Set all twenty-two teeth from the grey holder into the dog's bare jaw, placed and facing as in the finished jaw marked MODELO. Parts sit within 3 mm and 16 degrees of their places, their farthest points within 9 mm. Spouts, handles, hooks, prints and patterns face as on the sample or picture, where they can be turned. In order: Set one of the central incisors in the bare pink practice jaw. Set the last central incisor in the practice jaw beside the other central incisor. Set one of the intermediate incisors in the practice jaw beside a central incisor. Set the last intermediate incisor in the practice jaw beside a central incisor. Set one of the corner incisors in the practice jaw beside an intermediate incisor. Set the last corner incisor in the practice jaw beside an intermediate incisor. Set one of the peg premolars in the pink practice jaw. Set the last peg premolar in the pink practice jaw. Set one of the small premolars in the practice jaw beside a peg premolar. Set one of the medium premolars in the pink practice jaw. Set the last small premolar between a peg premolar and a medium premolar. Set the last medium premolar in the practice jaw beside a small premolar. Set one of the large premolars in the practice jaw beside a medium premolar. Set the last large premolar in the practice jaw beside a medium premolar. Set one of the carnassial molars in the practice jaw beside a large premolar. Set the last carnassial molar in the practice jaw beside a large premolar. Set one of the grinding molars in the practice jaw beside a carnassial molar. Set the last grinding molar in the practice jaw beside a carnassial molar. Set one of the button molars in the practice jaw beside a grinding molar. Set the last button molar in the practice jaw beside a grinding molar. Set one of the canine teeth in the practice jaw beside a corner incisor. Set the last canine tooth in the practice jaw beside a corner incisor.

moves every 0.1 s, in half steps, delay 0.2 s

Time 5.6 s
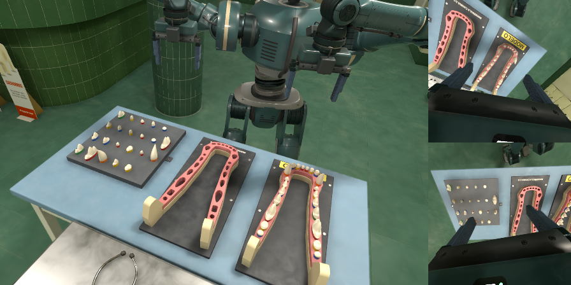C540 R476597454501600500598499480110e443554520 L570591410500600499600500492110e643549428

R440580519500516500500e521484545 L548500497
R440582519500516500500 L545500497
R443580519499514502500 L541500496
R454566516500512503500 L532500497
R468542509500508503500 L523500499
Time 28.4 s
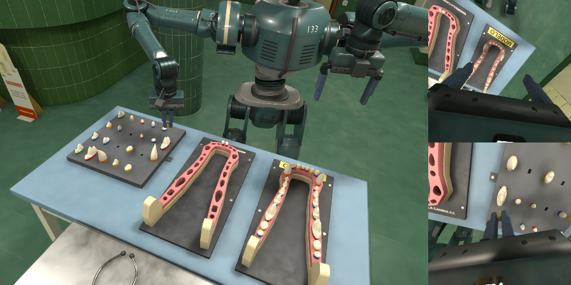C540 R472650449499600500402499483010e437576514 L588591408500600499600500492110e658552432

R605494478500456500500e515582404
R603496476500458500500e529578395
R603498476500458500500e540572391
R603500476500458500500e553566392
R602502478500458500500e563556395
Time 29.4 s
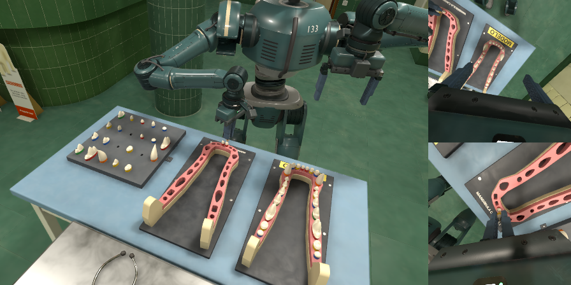C540 R523650437497600500439498421010e454610465 L588591408500600499600500492110e658552432

R499516502501500498500
hold
R500500500500500500500
hold
R500502500
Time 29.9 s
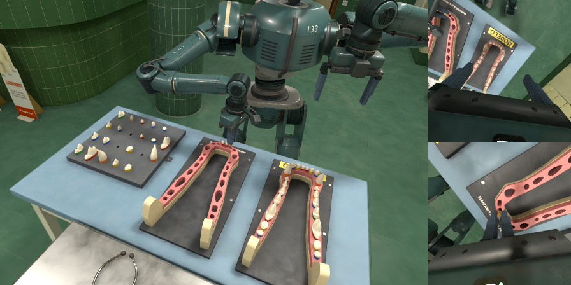C540 R525655436498600500442499419010e456612463 L588591408500600499600500492110e658552432

R498508499
R498518499
R498528499
R500532500
R499522502
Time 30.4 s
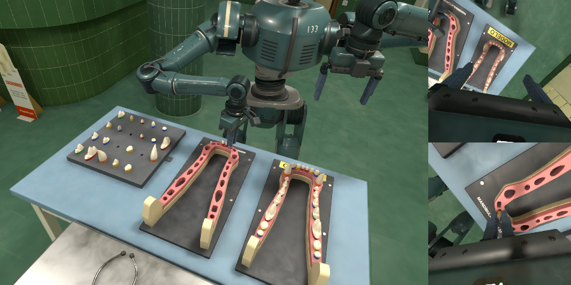C540 R525657436498600499442498419010e456612464 L588591408500600499600500492110e658552432

hold
hold
R499510502
R500512500
hold
hold
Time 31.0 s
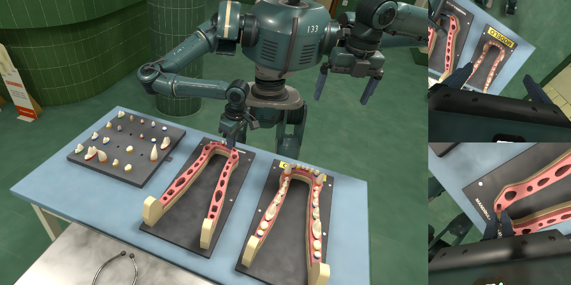C540 R525660436498600499442498419009e456614465 L588591408500600499600500492110e658552432

R499508502
R499502502502500501517
hold
R500502500500500500500
hold
R500496500
R500486500
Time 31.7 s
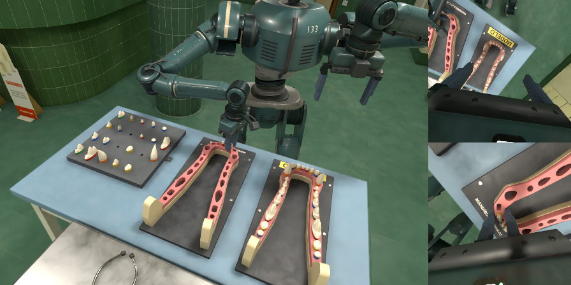C540 R525660436498600500442498419026e456614464 L588591408500600499600500492110e658552432

R497474500
R486468507500506500500
R468468515500514500500
R442476526500524500500
R419486538500532500500
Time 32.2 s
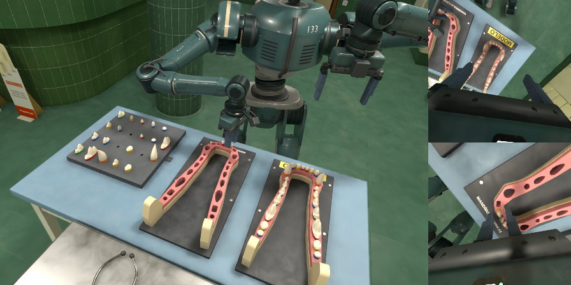C540 R524656437498600499441498420026e455612465 L588591408500600499600500492110e658552432

R406494543500536500500
R402498545500538500500
R404500543500538500500
R404502543502538501500
R402504542502538501500
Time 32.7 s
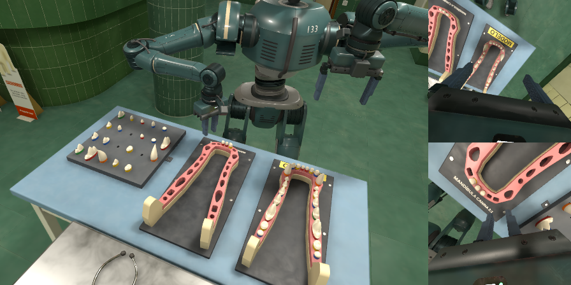C540 R503652446498600499420498440026e440600487 L588591408500600499600500492110e658552432

R401506543500540500500
R404506543500538500500
R402506545500538500500
R402508542500538500500e525432575
R402508542500538500500
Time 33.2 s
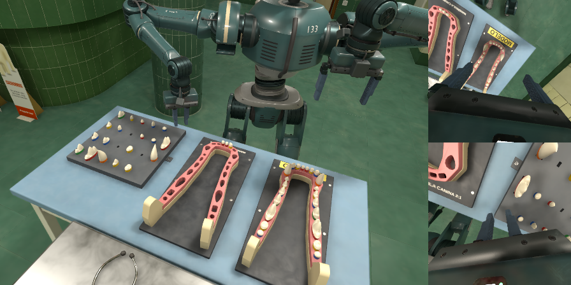C540 R475654459499600500403499475026e439570521 L588591408500600499600500492110e658552432

R401510543500538500500
R402512545502538501500
R404514543502538501500
R406516543499538502500
R412518540499534502500
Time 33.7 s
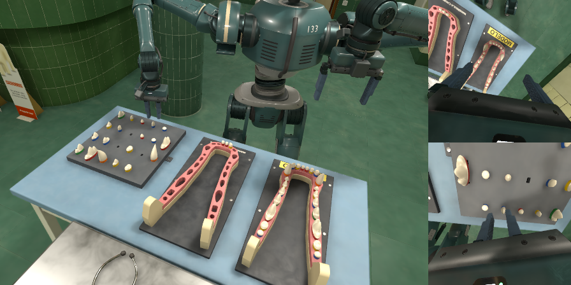C540 R451656470500600501400500507026e444560532 L588591408500600499600500492110e658552432

R423518533500530500500
R449520522502520501500
R474518512502510501500
R490512505
R497504500500502500500
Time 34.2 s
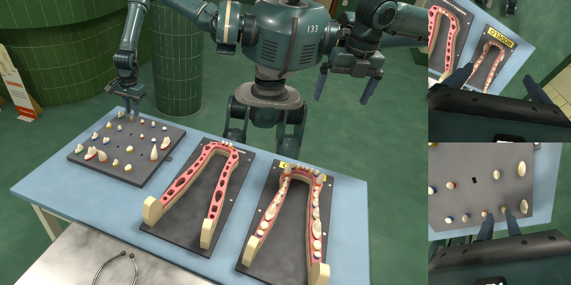C540 R431661479500600501406500535026e446558535 L588591408500600499600500492110e658552432

R500500500
hold
R502502501
R502514501
R502526501
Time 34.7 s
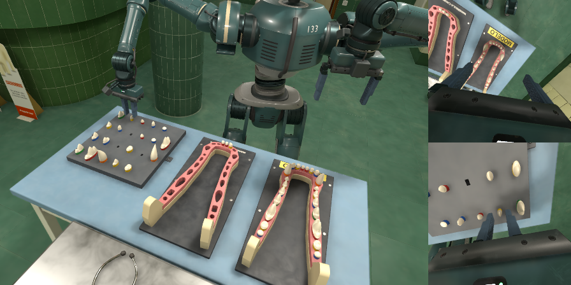C540 R429663480500600501407500537026e445558534 L588591408500600499600500492110e658552432

R500528500e492514493
R500520500500500500474e494514498
R501510498
hold
R500500500
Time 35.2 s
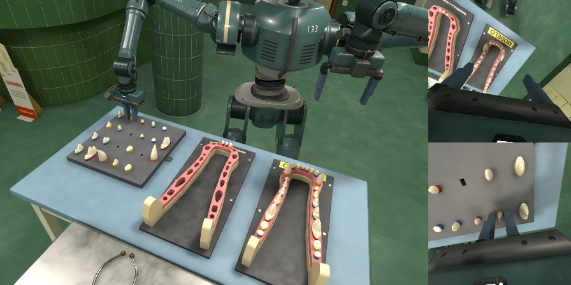C540 R430668480500600501407500537012e444561532 L588591408500600499600500492110e658552432

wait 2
R500498500
R500486500
R501472498500498500500
R508458497500496500500
R518450492500490500500
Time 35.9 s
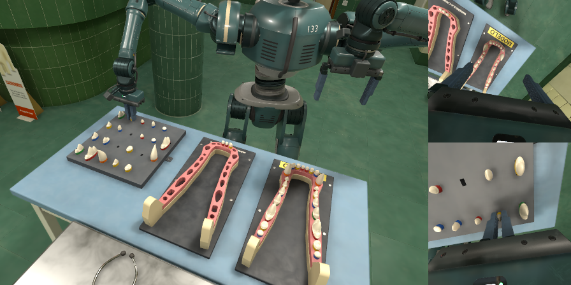C540 R430666480500600501407500537010e445560534 L588591408500600499600500492110e658552432

R545452479500472500500
R574462467500456500500
R591472460500444500500
R598478455500440500500e488516484
R601482455501440498500e480530472
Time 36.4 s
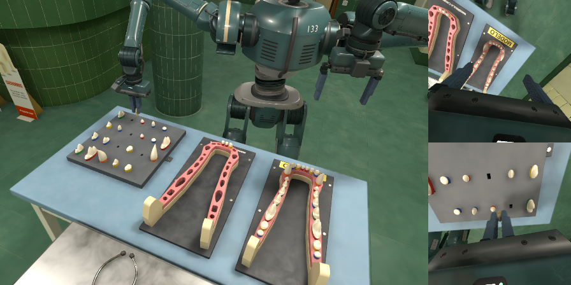C540 R439656476500600501402499518010e447556536 L588591408500600499600500492110e658552432

R601486455501440498500e474538463
R598490455500440500500
R600490452498438499500
R602494454500438500500
R601496455501440498500
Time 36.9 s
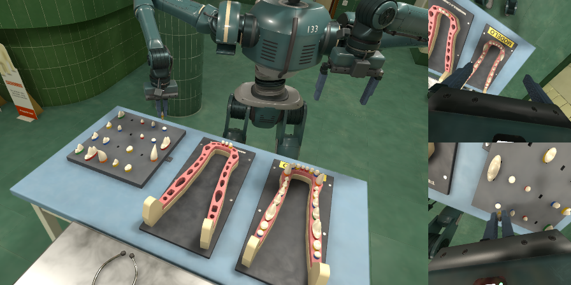C540 R467650463498600501409499458010e440567524 L588591408500600499600500492110e658552432

R601498455501440498500
R601500455500440500500
R601504455500440500500e520608377
R601506455498440499500e536592377
R594512457498444499500
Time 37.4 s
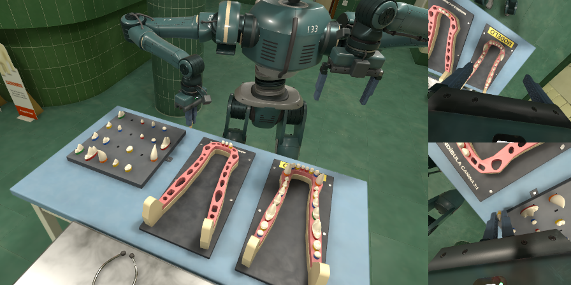C540 R492649451498600501442499419010e437590501 L588591408500600499600500492110e658552432

R583518464500450500500
R555522477500466500500
R529522488500484500500
R510514495
R503506500501498498500
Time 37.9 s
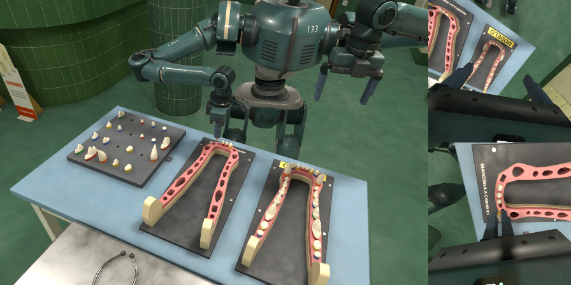C540 R514653441497600500486499401010e449610474 L588591408500600499600500492110e658552432

hold
R499500502500500500500
hold
R498508499
R497518497
R498528499
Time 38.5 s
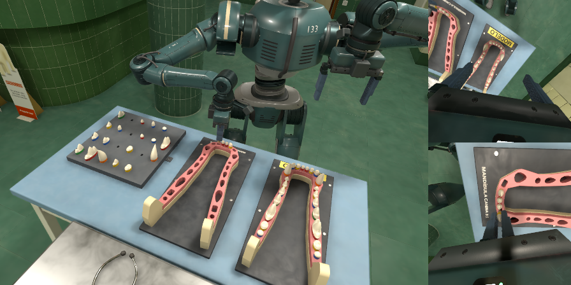C540 R515655441498600500487500401010e449610474 L588591408500600499600500492110e658552432

R497532500
R499522502
hold
R499506502
R499506502500500500500
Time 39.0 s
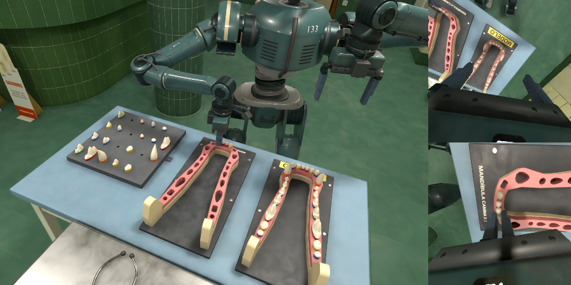C540 R515660440498600500487499401010e449611475 L588591408500600499600500492110e658552432

hold
R499508502
R499510502
R499512502
R499514502
R499512502
R499508502
R499502502502500501516
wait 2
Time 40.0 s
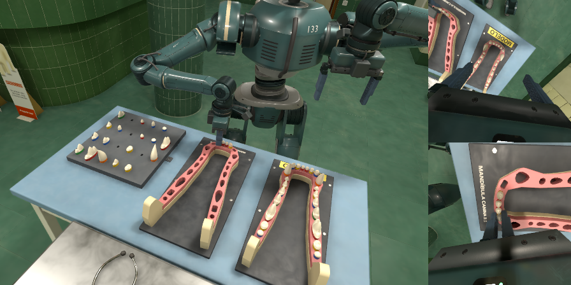C540 R515660440498600500487499401011e449611476 L588591408500600499600500492110e658552432

R500498500
R500496500
R493488502498506499500
R482480508498516499500
R456480523500536500500
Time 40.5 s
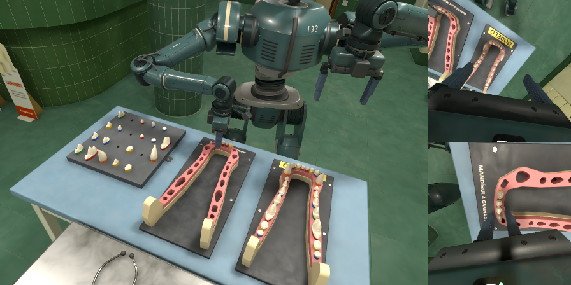C540 R514660441498600500487500401026e449612475 L588591408500600499600500492110e658552432

R428484533500558500500
R412490542500572500500
R407496546500578500500
R405500544500580500500
R404500543501580498500
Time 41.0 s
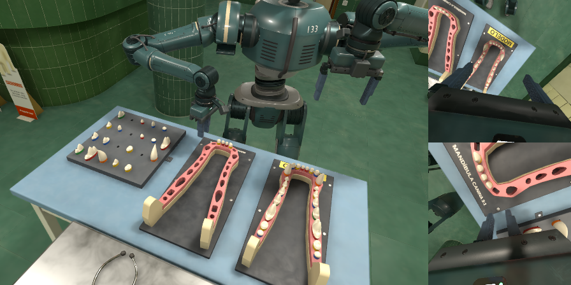C540 R495656450498600500437499422026e438595497 L588591408500600499600500492110e658552432

R402502545500580500500
R402506545500580500500
R404508546500580500500e523416571
R404510546500580500500
R411512541500574500500
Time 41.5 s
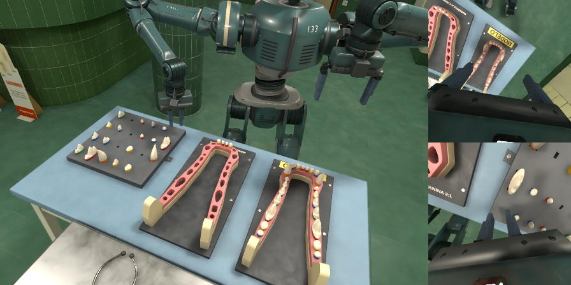C540 R470657462499600501401499486026e439567521 L588591408500600499600500492110e658552432

R417516539502566501500
R443518525502544501500
R468516515500526500500
R488510505
hold
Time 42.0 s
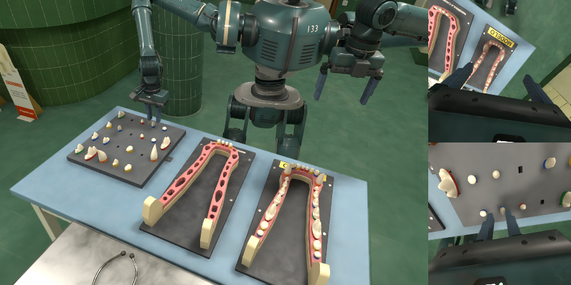C540 R453661470500600501406499534026e443559528 L588591408500600499600500492110e658552432

hold
hold
R502516501
R502532501
R500532500
R500524500500500500474
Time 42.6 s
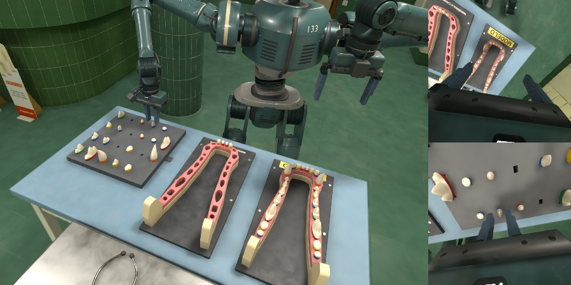C540 R452663471500600501407499537026e443560528 L588591408500600499600500492110e658552432

R500512500
R500504500
hold
R500498500
R500486500
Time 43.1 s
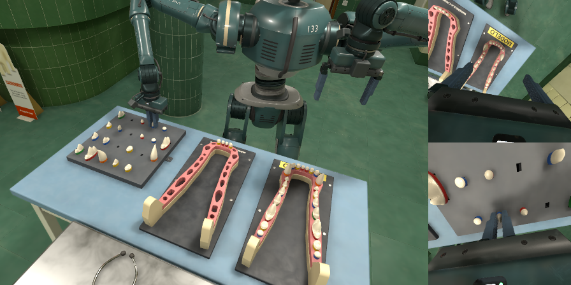C540 R452668471500600501407499537011e441562525 L588591408500600499600500492110e658552432

R501472498
R508462497500492500500
R518456492500482500500
R541462480500460500500
R559472469502440501500
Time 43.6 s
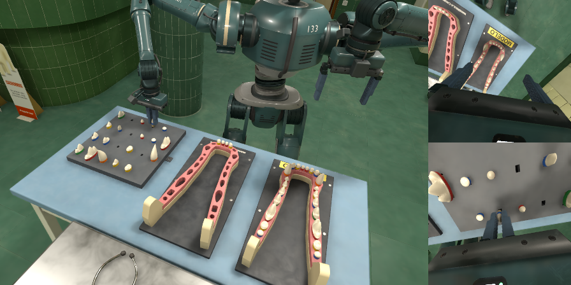C540 R453663470500600501406499535010e442560527 L588591408500600499600500492110e658552432

R570482463502428501500
R576486463500422500500
R576488463501422498500
R576490463501424498500
R576492463500424500500
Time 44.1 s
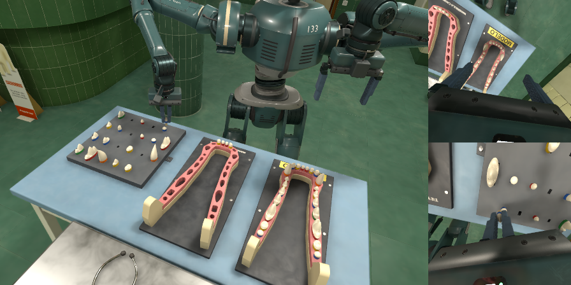C540 R468656463498600501402499481010e440565522 L588591408500600499600500492110e658552432

R576494463498422499500
R577494461500422500500
R575496460500422500500
R575496460500422500500e520586408
R576498463500422500500
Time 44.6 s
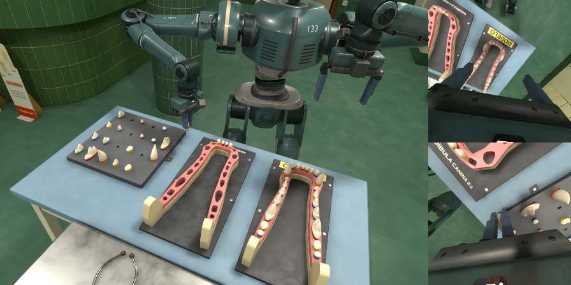C540 R488653452498600501439499421010e436587505 L588591408500600499600500492110e658552432

R570502466500428500500
R565506469501436498500
R544510477500454500500
R523512489498474499500
R510508495498490499500
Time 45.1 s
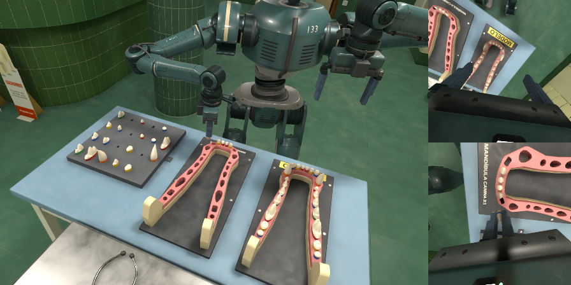C540 R507653442498600500503500400010e444607482 L588591408500600499600500492110e658552432

R503504500500498500500
hold
R500500500
R500502500
R498508499
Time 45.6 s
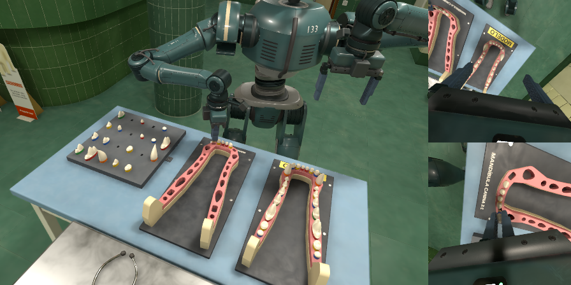C540 R510655441498600500515500401010e446609478 L588591408500600499600500492110e658552432

R498518499
R498528499
R500532500
R500524500
R500510500
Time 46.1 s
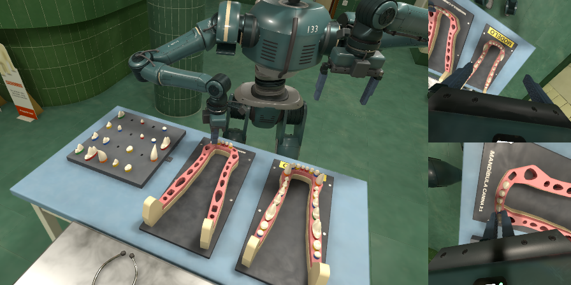C540 R510660440498600500515500401010e447611480 L588591408500600499600500492110e658552432

hold
hold
R499512502
R499514502
hold
hold
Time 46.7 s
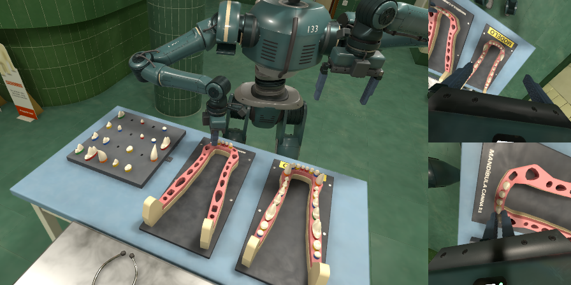C540 R510660440498600499515500401010e447611480 L588591409500600499600500492110e658552432

R499508502
R499504502500500500516
R499502502
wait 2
R501496498
R501488498
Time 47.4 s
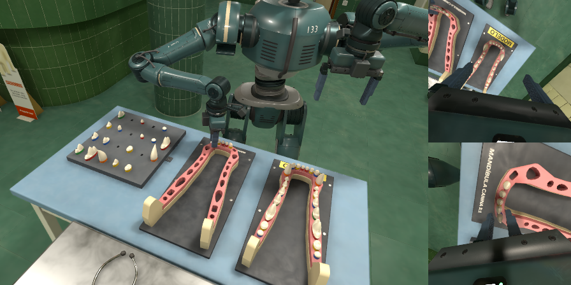C540 R510661441498600500515500401026e446611480 L588591408500600499600500492110e658552432

R499476502
R489466504500508500500
R471462506500520500500
R444468512500538500500
R419480519500556500500
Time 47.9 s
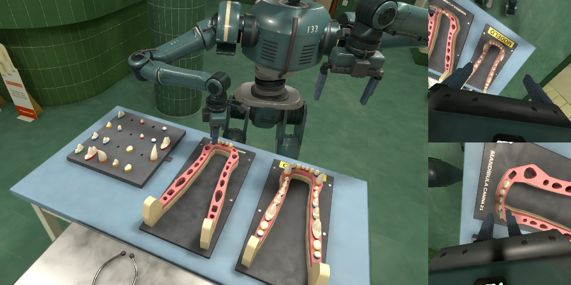C540 R509655441498600499511500401026e445607481 L588591408500600499600500492110e658552432

R402490523501566498500
R398496525501568498500
R397500524500570500500
R397504524500570503500
R399506523502568501500
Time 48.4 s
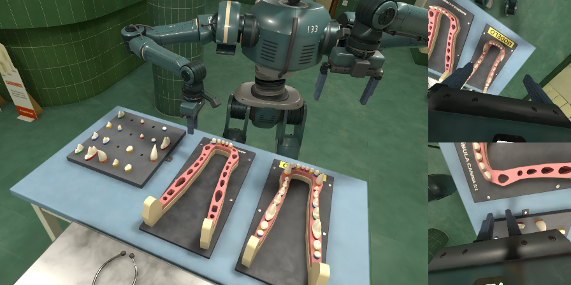C540 R488651446499600500464500407026e437591500 L588591408500600499600500492110e658552432

R397508524500570500500
R398510522500568500500
R398512525500568500500
R398512525500568500500e512468532
R399514523499568502500e509482526
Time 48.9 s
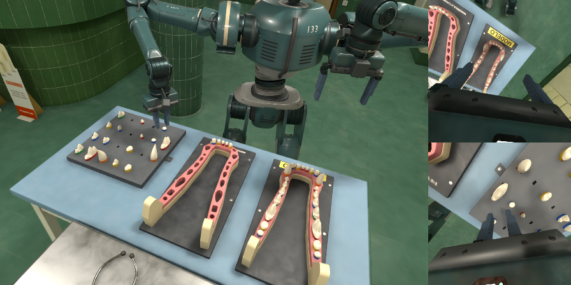C540 R461653453499600501415500448026e438570518 L588591408500600499600500492110e658552432

R399516523499568502500e507488514
R399518523500568500500
R408520523500562500500
R420522518502552501500
R447522512502536501500
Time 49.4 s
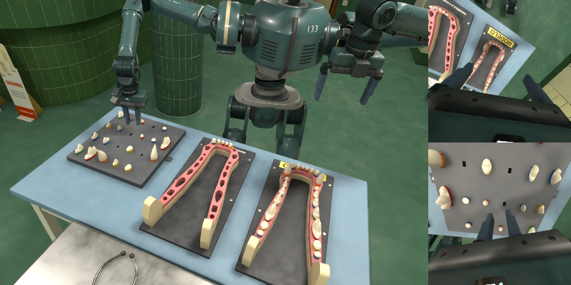C540 R434657459500600501400500509026e440565524 L588591408500600499600500492110e658552432

R473520506499518502500
R490510502499506502500
hold
hold
R501516498
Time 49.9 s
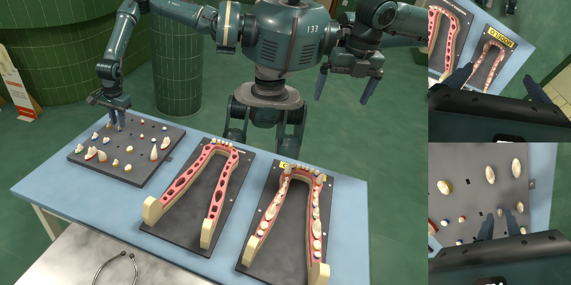C540 R422662462500600501407500537026e440566523 L588591408500600499600500492110e658552432

R500532500
R502534501
R500524500
R500512500
hold
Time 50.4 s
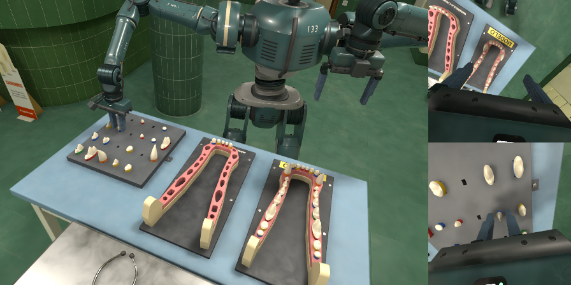C540 R422667462500600501407500537026e439569520 L588591408500600499600500492110e658552432

hold
R500500500500500500474
hold
hold
hold
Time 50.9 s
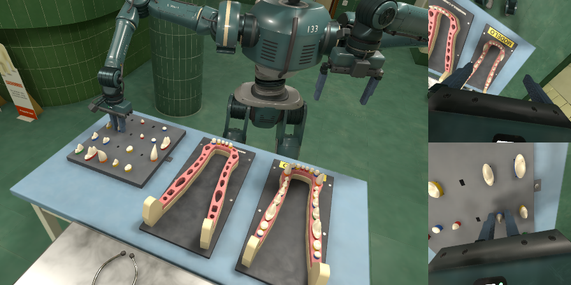C540 R422668462500600501407500537017e439569520 L588591408500600499600500492110e658552432

hold
hold
R500492500
R500480500
R504466498
R514456496500498500500
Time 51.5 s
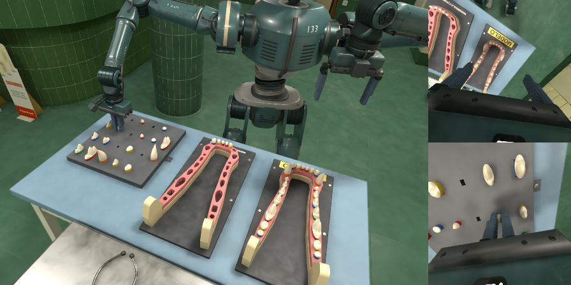C540 R422667462500600501407500537010e439569520 L588591408500600499600500492110e658552432

R535454491500490500500
R566460483501482498500
R588470476501476498500
R598476474500472500500e497510497
R606480473500470500500
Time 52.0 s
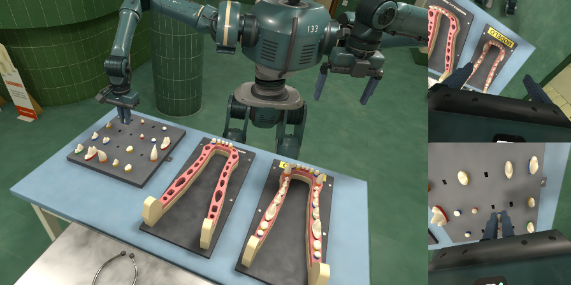C540 R435656459500600501403499526010e440564523 L588591408500600499600500492110e658552432

R607482472500470500500
R607484472501470498500
R607484472501470498500
R606486473500470497500
R604488472498470499500
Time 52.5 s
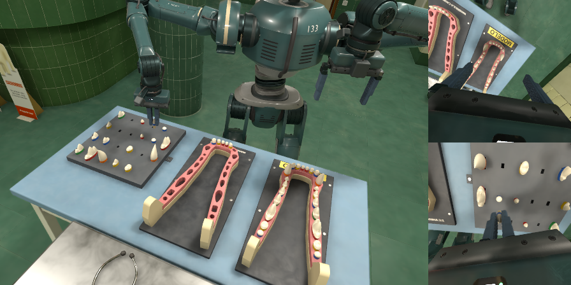C540 R463651451499600501400499498010e438572517 L588591408500600499600500492110e658552432

R606490471500470500500
R606492471500470500500
R607492472501470498500
R607492472501470498500
R607496472500470500500e548580385
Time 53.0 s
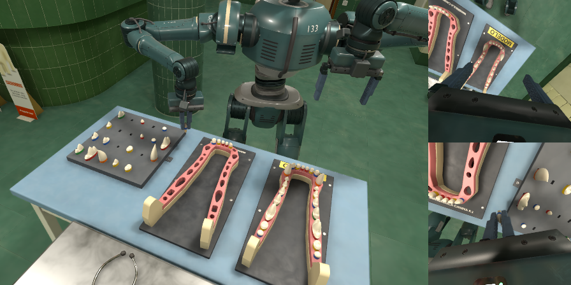C540 R488648444498600500404499473010e437590502 L588591408500600499600500492110e658552432

R607498472500470500500e559564384
R607502472500470500500e562536387
R606506473500472497500e560504396
R591514479500474497500e554490414
R564526485500482500500e539494444
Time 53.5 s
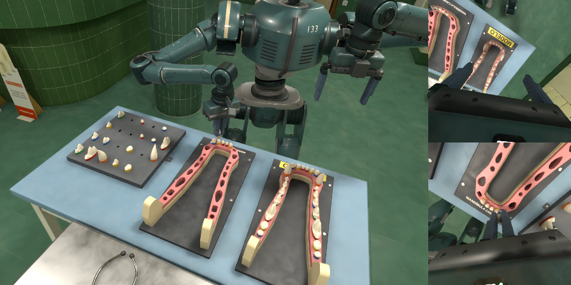C540 R516647436497600500415498447010e450609471 L588591408500600499600500492110e658552432

R535532491500490500500
R514532496
R503524500
hold
hold
